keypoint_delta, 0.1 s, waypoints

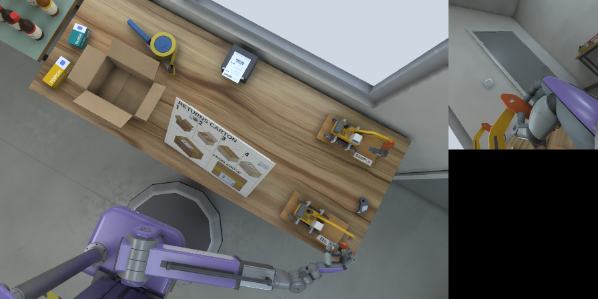R 441 1238 -217, 36 -6 93, 89 -29 -36, 7, tips 17 28 105, 18 66 105, 7 34 77, -8 30 70, -18 30 62. Base. Camera 1416, 1 99 10, 100 -1 0

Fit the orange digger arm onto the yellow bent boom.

R509516501505485497497489499t500502499i500497499m500500500r500500499l501500501 B501501500
